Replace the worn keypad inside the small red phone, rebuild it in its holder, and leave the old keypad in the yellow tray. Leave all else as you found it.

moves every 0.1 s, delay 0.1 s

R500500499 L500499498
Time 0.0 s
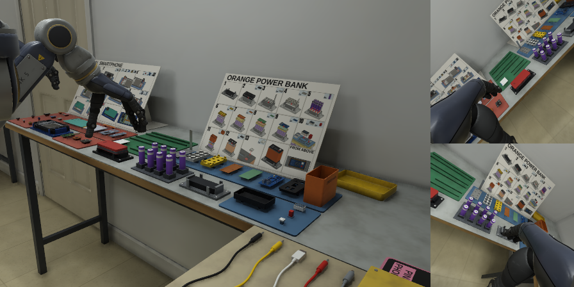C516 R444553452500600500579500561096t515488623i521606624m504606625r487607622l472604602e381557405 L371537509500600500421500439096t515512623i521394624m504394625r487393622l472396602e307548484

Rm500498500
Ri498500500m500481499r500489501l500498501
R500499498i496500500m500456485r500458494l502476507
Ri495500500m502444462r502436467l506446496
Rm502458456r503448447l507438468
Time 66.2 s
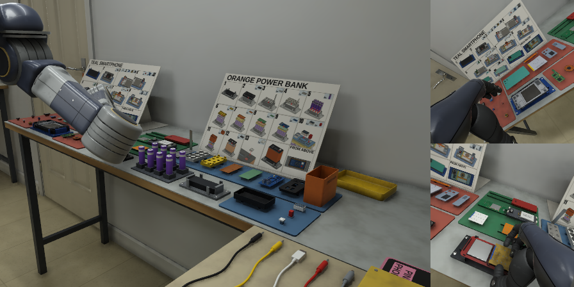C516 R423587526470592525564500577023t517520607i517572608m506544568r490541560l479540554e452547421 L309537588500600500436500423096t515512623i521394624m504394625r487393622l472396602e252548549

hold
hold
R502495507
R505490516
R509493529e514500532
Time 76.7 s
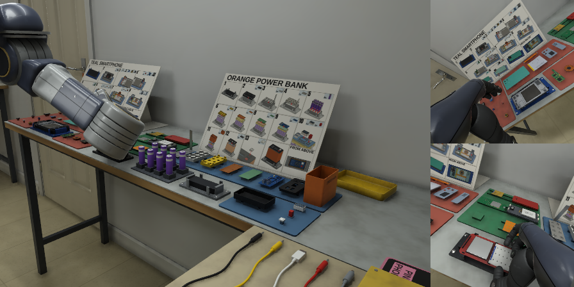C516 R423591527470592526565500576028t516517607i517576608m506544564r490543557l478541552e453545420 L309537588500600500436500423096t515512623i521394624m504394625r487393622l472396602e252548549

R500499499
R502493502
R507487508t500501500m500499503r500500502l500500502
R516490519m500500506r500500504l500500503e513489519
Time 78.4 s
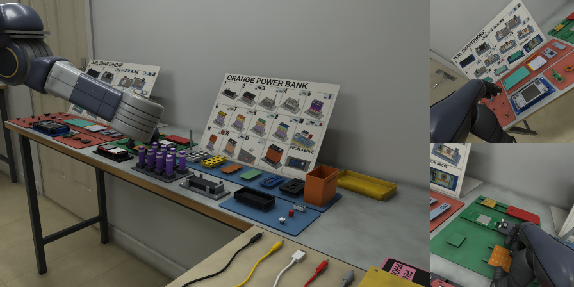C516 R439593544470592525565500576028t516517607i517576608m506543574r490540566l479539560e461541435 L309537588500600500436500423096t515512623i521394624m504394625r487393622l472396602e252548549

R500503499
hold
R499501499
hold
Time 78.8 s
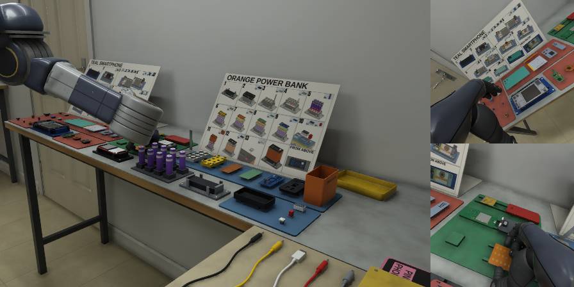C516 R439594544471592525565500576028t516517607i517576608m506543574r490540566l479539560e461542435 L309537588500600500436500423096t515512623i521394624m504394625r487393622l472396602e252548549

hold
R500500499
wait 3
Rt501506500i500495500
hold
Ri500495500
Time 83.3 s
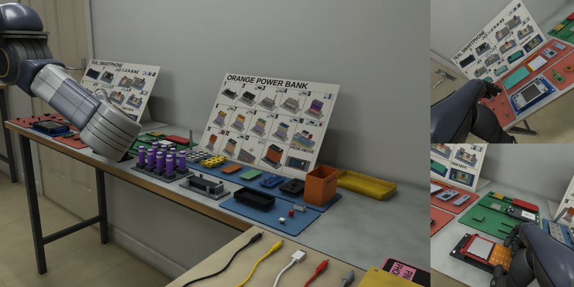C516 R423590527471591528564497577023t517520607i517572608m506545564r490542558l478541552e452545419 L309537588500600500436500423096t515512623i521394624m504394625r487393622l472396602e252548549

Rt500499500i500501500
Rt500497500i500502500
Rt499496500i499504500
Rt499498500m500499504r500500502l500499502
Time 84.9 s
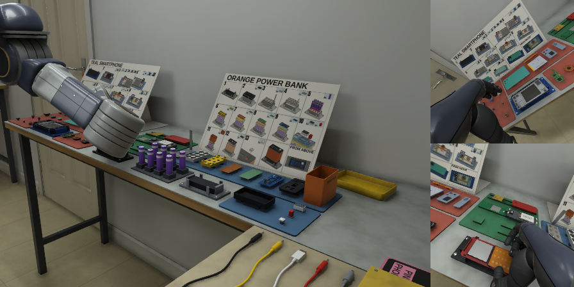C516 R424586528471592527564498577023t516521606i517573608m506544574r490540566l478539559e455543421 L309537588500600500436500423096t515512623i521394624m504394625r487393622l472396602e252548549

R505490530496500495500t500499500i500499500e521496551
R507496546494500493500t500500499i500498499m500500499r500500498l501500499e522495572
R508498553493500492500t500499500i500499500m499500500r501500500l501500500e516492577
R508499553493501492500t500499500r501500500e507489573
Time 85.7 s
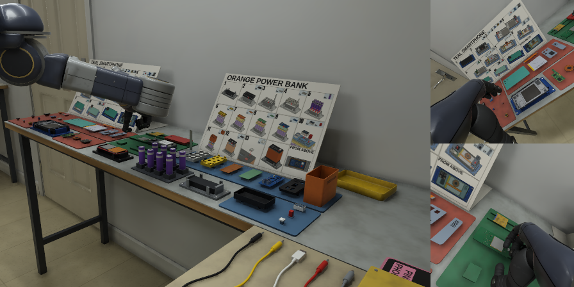C516 R432584570491599506564501577018t517524606i517568607m507544573r490540565l479539559e463534476 L309537588500600500436500423096t515512623i521394624m504394625r487393622l472396602e252548549

R504516524498500495500r500500501e490500525
R502522507t500499500
R501516498i500501500
R501505497
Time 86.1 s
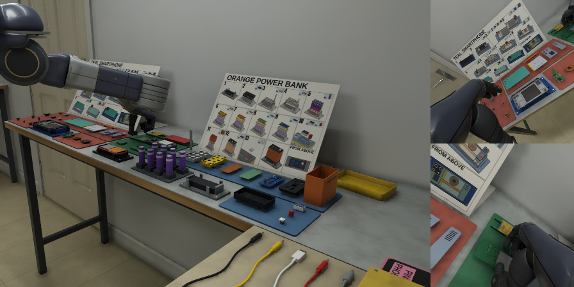C516 R434591574494600505564500577019t516523606i517570608m506544574r490540566l479539560e460536482 L309537588500600500436500423096t515512623i521394624m504394625r487393622l472396602e252548549

R500501498500500500500
R500500499
hold
hold
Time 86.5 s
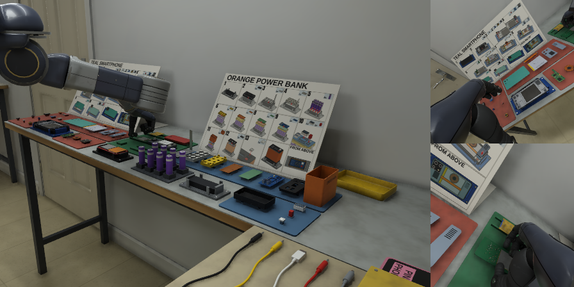C516 R434591574494600505564500577019t516523606i517570608m506544575r490540566l479539560e460536482 L309537588500600500436500423096t515512623i521394624m504394625r487393622l472396602e252548549

hold
R501499498
hold
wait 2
R500503499500501500500
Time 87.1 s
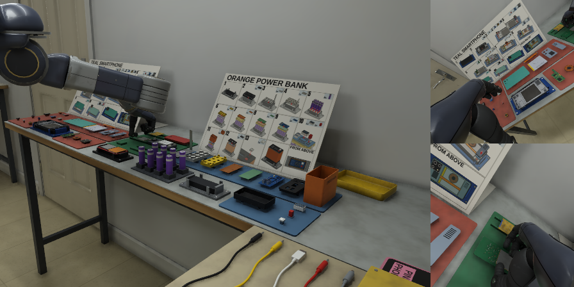C516 R434591574494600505564500577019t516523606i517570608m506544575r490540566l479539560e460536482 L309537588500600500436500423096t515512623i521394624m504394625r487393622l472396602e252548549

R500506498
R500506498
R501503499
R500502499
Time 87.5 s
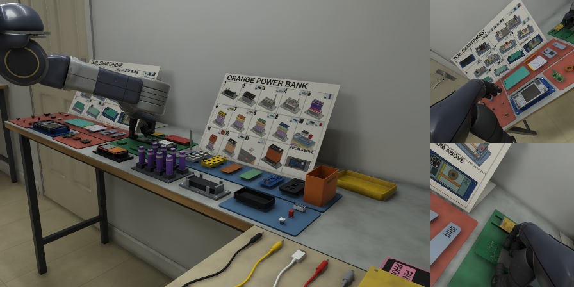C516 R434594573494600505565500576019t516523606i517570608m506544575r490540566l479539560e460537482 L309537588500600500436500423096t515512623i521394624m504394625r487393622l472396602e252548549

R500502499
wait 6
R499501499
Ri499501501
hold
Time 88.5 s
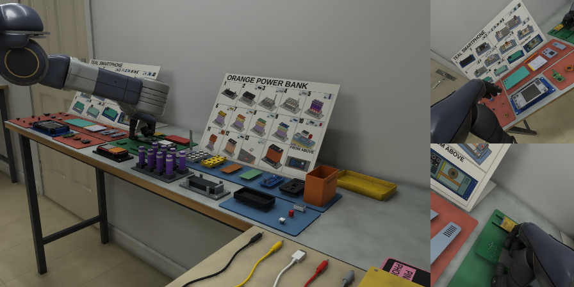C516 R434594574494600505565500576019t516523606i517570607m506544575r490540566l479539560e460538482 L309537588500600500436500423096t515512623i521394624m504394625r487393622l472396602e252548549

hold
Rt501505501i501496501
Rt501505500
Ri501495500
R500501498i500495500
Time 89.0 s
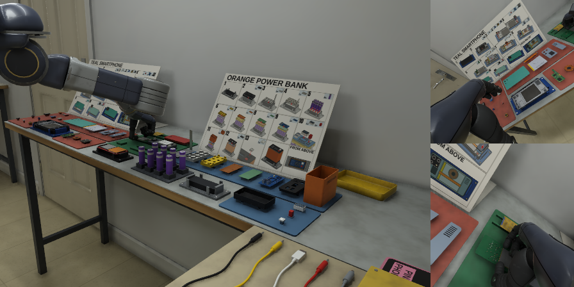C516 R434594574494600505565500576014t517526607i518567608m506544575r490540566l479539560e460538482 L309537588500600500436500423096t515512623i521394624m504394625r487393622l472396602e252548549

Rt500499499i500498499m500500499
Rt500502499i500496499m500500497r500500498l500500498
Rt500505498i501495498r500500497l501500497
Rm500500497
R500500499t500507498i501493498m500500497r500500497l501501497
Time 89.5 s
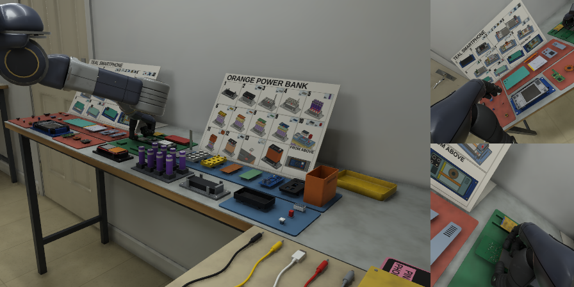C516 R434594573494600505565500576015t517526606i517567608m506544572r490540564l479539557e460538482 L309537588500600500436500423096t515512623i521394624m504394625r487393622l472396602e252548549

R500499499m500500497r500500497
R500498499m500500497l500500498
R500497499m500500497r500500497l500500498
R500490497
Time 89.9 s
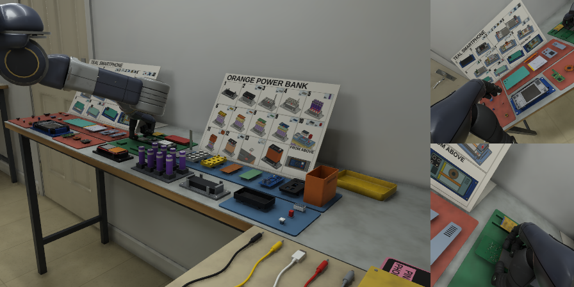C516 R434594573494600505565500576014t517526607i517566608m506544568r490540560l479540554e460537482 L309537588500600500436500423096t515512623i521394624m504394625r487393622l472396602e252548549

R499479494i501493497m500500497r500501497l500501498
R495477483e507489492
R491485468m500500497r500501498l500501498e509493483
R488494458e509500476
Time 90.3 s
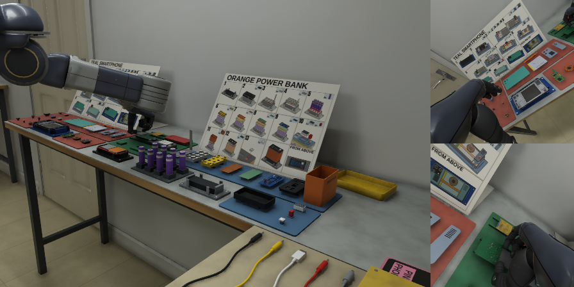C516 R431586566494600505565500576014t517526607i517566608m506544565r490541558l478541552e462534478 L309537588500600500436500423096t515512623i521394624m504394625r487393622l472396602e252548549

R487498455e507504475
R486500455m500501499r500501499l500501499e506504475
R486500455e505503476
R486500455e505503475
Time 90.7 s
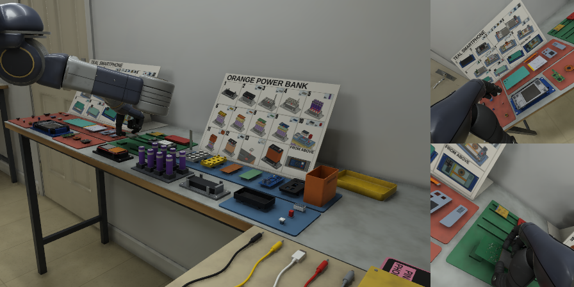C516 R424585547494600505565500576015t517526607i517566608m506545563r490542556l478542551e465536467 L309537588500600500436500423096t515512623i521394624m504394625r487393622l472396602e252548549

R487500455500499500500r499502499e503503475
R488502461e502503478
R491505472
R495506484
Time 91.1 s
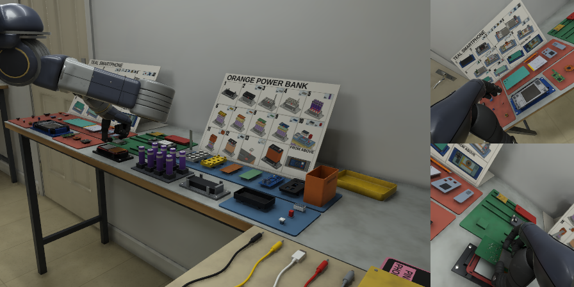C516 R419586533494600506564499577015t517526607i517566608m506545563r490543556l478542551e465537457 L309537588500600500436500423096t515512623i521394624m504394625r487393622l472396602e252548549

R498506494
R500504498499500500500
hold
R500500499
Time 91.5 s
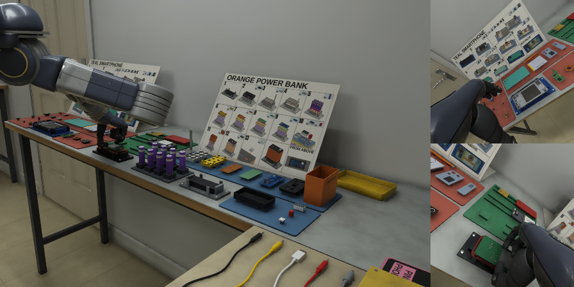C516 R419588530494600505564500577015t517526607i517566608m506545563r490543555l478542551e465538456 L309537588500600500436500423096t515512623i521394624m504394625r487393622l472396602e252548549

hold
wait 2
R500500500501499501500
R501500500502499502500
hold
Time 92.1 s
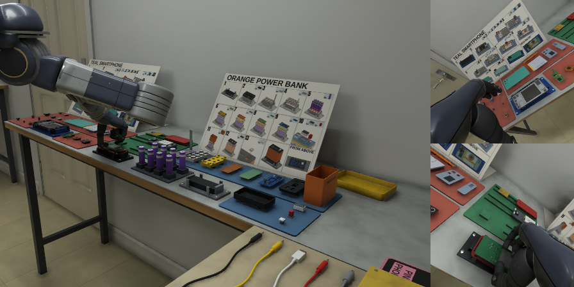C516 R419588531493600506564500577015t517526607i517566608m506545563r490543555l478542551e465538455 L309537588500600500436500423096t515512623i521394624m504394625r487393622l472396602e252548549

R500500499501500501500
hold
hold
hold
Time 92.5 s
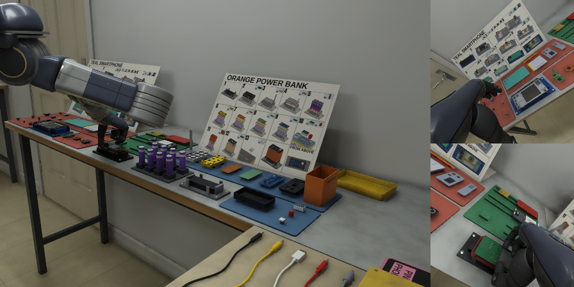C516 R419588531492599507563500577015t517526607i517566608m506545563r490543555l478542551e465538454 L309537588500600500436500423096t515512623i521394624m504394625r487393622l472396602e252548549

R500500499
R500501499501499499500
R500502499
hold
R500501499
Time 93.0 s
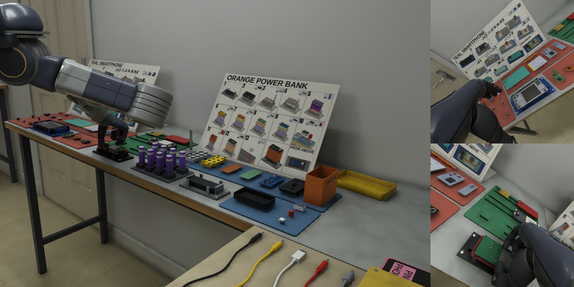C516 R419589531492599507563499578015t517526607i517566608m506545563r490543555l478542551e465539453 L309537588500600500436500423096t515512623i521394624m504394625r487393622l472396602e252548549

R500501499
R500503499
R500505499
R500506499
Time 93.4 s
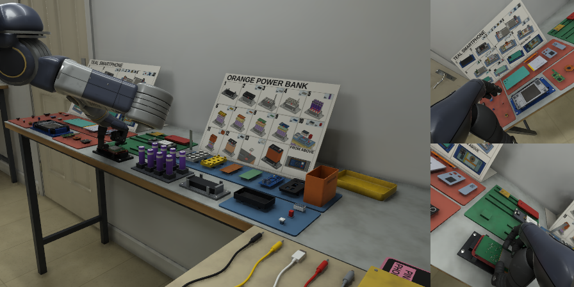C516 R419590531493599508563499578015t517526606i517567608m506545563r490543555l478542551e465539453 L309537588500600500436500423096t515512623i521394624m504394625r487393622l472396602e252548549

R500508499
hold
hold
R501507500
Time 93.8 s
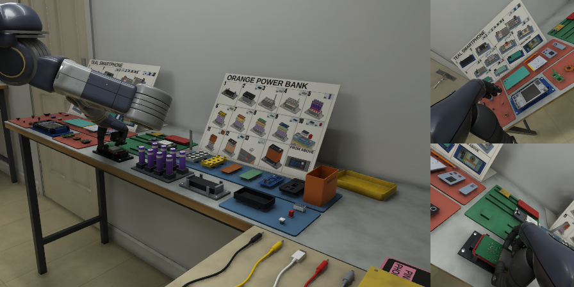C516 R419590530492599508563498578015t517526606i517567607m506545563r490543555l478542551e465539453 L308537587500600500436500423096t515512623i521394624m504394625r487393622l472396602e252548549

hold
R501506500
R501504500
R501501500
R501500500
hold
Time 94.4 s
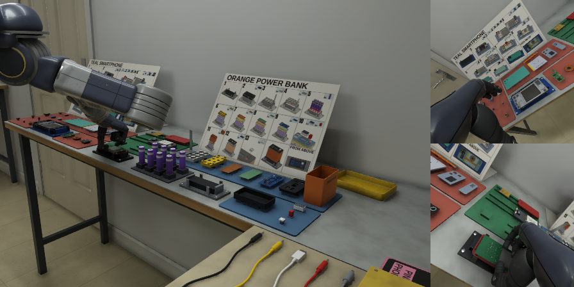C516 R419590530492599507563499578015t517526607i517567608m506545563r490543555l478542551e465539453 L309537588500600500436500423096t515512623i521394624m504394625r487393622l472396602e252548549

hold
R500500499
hold
hold
hold
R500499499
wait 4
R500500499t500503499i500497499
Rt500499500i500501500
Rt500498500i500502500
Rt500496500i500503500
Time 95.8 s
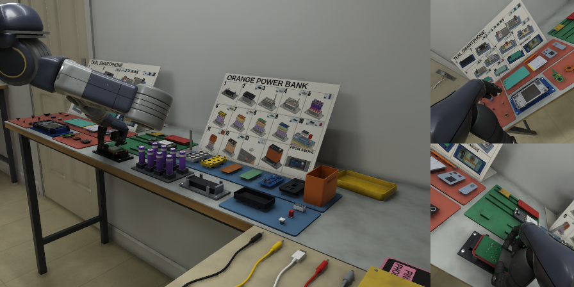C516 R419590530493599507563499578016t517525607i517567608m506545563r490543555l478542551e465539453 L309537588500600500436500423096t515512623i521394624m504394625r487393622l472396602e252548549

Ri500503500
hold
hold
Rt499499500
R500495499
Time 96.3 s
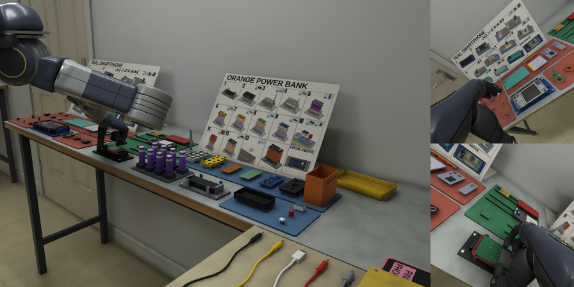C516 R419590530493599507563499578020t517522607i517570608m506545563r490543555l478542551e465539453 L309537588500600500436500423096t515512623i521394624m504394625r487393622l472396602e252548549

R500489499
R500486500t500501500i499501500m500499504r500498504l501498502
R500486499m500499506l500499502
R500490499m500500507r500498507l500499504
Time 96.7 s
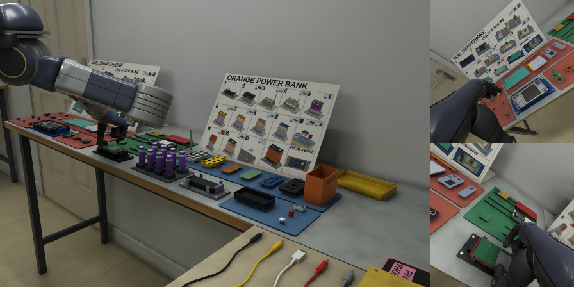C516 R419585531493599508563499578021t516522607i517570608m506544565r490542557l478541552e465538454 L309537588500600500436500423096t515512623i521394624m504394625r487393622l472396602e252548549

Rm500500506r500500504l500499503
Rm500500505r500500503l501498504
Rm500499504r500500502l501498503
Rr500500502l500500502
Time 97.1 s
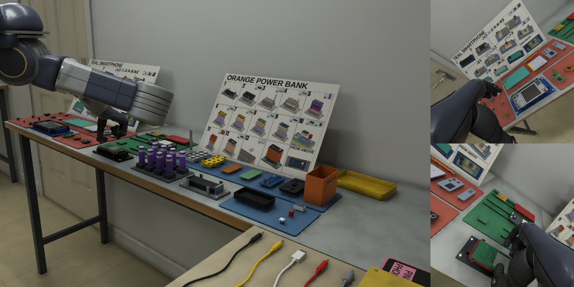C516 R419584531493599507563499578020t516523607i517571608m506544572r490541563l478539556e465537454 L309537588500600500436500423096t515512623i521394624m504394625r487393622l472396602e252548549

Rt501500501i500501502m500500501
Rt501494509i498509511r500499501l500501500
Rt501482516i498522516r500499501
R500499499t501471515i499530512l501500501
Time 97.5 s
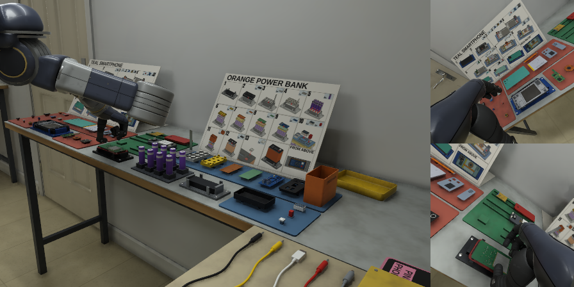C516 R419584531493599507563499578031t517516616i515581620m506543574r490540565l478540557e465537454 L309537588500600500436500423096t515512623i521394624m504394625r487393622l472396602e252548549

Rt499472507i501524504r500500501
Rt499483501r500500501
Rt498493499l500500501
Rt498497500i500501500
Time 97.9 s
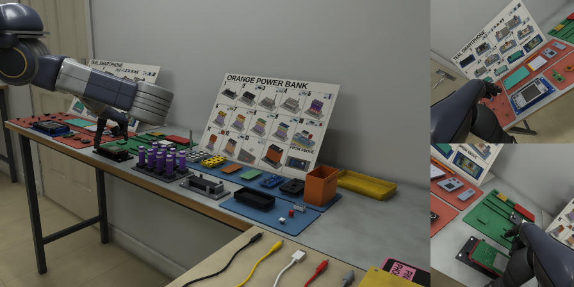C516 R419584531493599507563499578071t516489623i516605624m506544574r490540566l478540559e465537454 L309537588500600500436500423096t515512623i521394624m504394625r487393622l472396602e252548549

hold
hold
R501499500t500502501i500499501l501499501
R507497504t500510502i499491502
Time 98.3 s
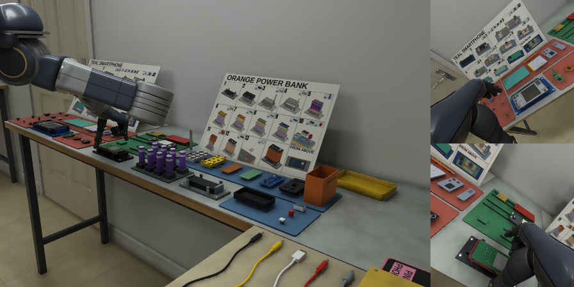C516 R419583531492599507563499578072t515488623i515605624m506544574r490540566l478539559e465537454 L309537588500600500436500423096t515512623i521394624m504394625r487393622l472396602e252548549

R516494510499501499500t500513501i499489501e504491498
R526495517t500512500i500484501e504487497
R533498522498500498500t500510500i500488500e503488499
R538500524498500498500t500512500i500488500e502490500
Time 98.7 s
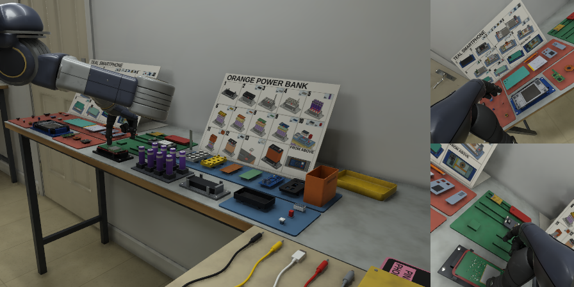C516 R430582537494600505563500577049t515503624i515589625m506544574r490540566l479539560e467533453 L309537588500600500436500423096t515512623i521394624m504394625r487393622l472396602e252548549

R538499525498501498500t500505500i500497500e502491504
R538499524499501497500t500509500i500493500m500500498r500500498l500501498e502491505
R537499524499501497500t500504500i500497500m500500501r500501500l500501500e501492509
R537499524498501497500m500500501r500500501e501493511
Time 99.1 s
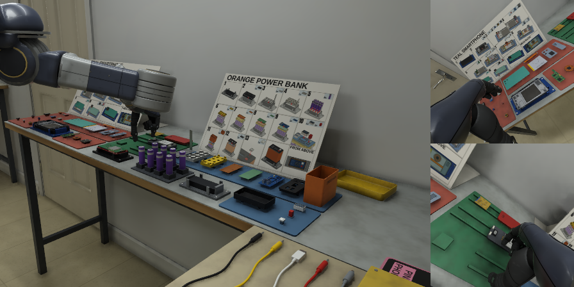C516 R447582548498600502564500577035t515512625i515581625m506544573r490540565l479539559e468529456 L309537588500600500436500423096t515512623i521394624m504394625r487393622l472396602e252548549

R534501522t500503500i500496500m500500501r500500501l500500501e500494512
R522508514t500501500i500499500
R509514505500500499500t500503500i500496500r500500499
R502511500t500499500i500502500r500500499
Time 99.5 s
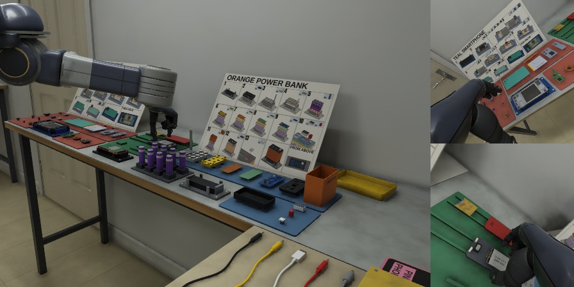C516 R458586554500600499564501577031t515515625i515578625m506544574r490540566l478539560e467529459 L309537588500600500436500423096t515512623i521394624m504394625r487393622l472396602e252548549

Rr500501500
Rr500500501
hold
R500500499
R499505498
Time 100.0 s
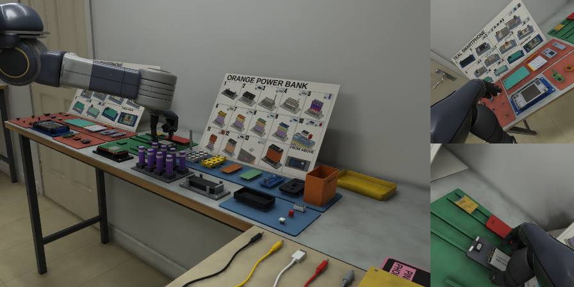C516 R458587554500600500565500576034t515513625i515580625m506544574r490540567l479539560e467529459 L309537588500600500436500423096t515512623i521394624m504394625r487393622l472396602e252548549

R499510498
R500509498
R500505498
R500502499
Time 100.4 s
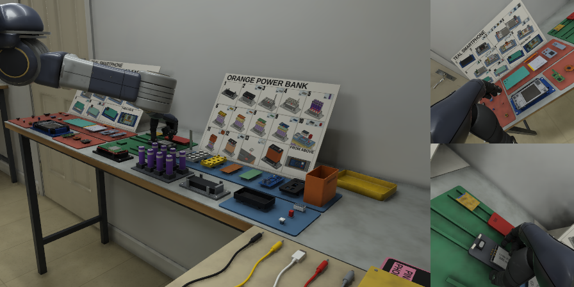C516 R457590554500600500565500576034t515513625i515580625m506544574r490540567l479539560e467532459 L309537588500600500436500423096t515512623i521394624m504394625r487393622l472396602e252548549

R500501499
hold
hold
hold
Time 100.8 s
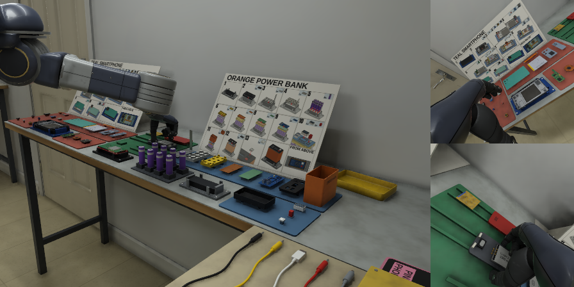C516 R458590554500600500565500576034t515513625i515580625m506544574r490540567l479539560e467532459 L309537588500600500436500423096t515512623i521394624m504394625r487393622l472396602e252548549

Rt500509500i500492500
Rt500503500i500497500r500500499
Rt501509499i501492499m500500498r500500498l500500499
Rt501514498i502487498m500500497r500500497l501500497
Rt501518497i502483497m500500497r500500497
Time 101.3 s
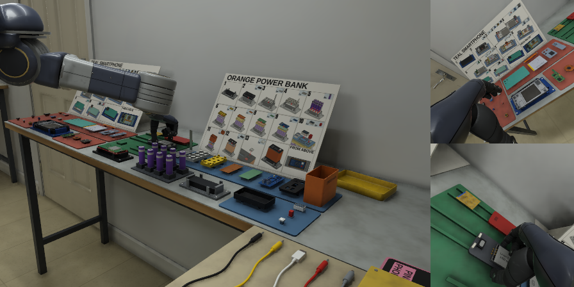C516 R458590554500600500565500576028t515518624i515576625m506544572r490540565l479539558e467532459 L309537588500600500436500423096t515512623i521394624m504394625r487393622l472396602e252548549

Rm500500497r500500497
Rt501518496i501482496m500500497r500500497l501500498
R499497499m500500497r500500497l500500498
R499493499m500500497r500500497l500500498
R500490499i502482497m500500497r500500497l500500498
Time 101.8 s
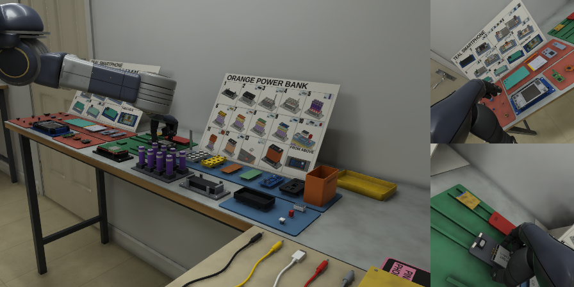C516 R457589554500600500565500576027t515518624i514576625m506544568r490540560l479540555e467531459 L309537588500600500436500423096t515512623i521394624m504394625r487393622l472396602e252548549

R496485496
R489478492m500500497r500501498l500501498e503487498
R479479484e503488495
R466489474e501496494
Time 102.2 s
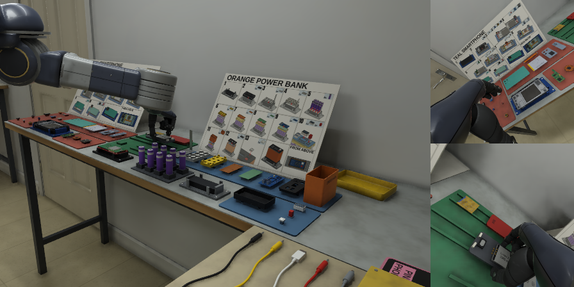C516 R454582552500600500565500576026t515519624i514576625m506544565r490540558l479540553e468527457 L309537588500600500436500423096t515512623i521394624m504394625r487393622l472396602e252548549

R457497469m500501498r500501498l500501498e500503496
R455500468e500504500
R455500467
R455500467r499502499
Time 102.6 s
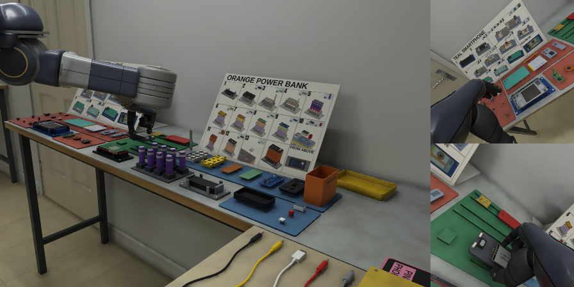C516 R436581539500600500565500576027t515519624i514576625m506545563r490541556l478541551e467529457 L309537588500600500436500423096t515512623i521394624m504394625r487393622l472396602e252548549

R461503472e497509514
R472508480e496509514
R484510488e497507509
R493507495
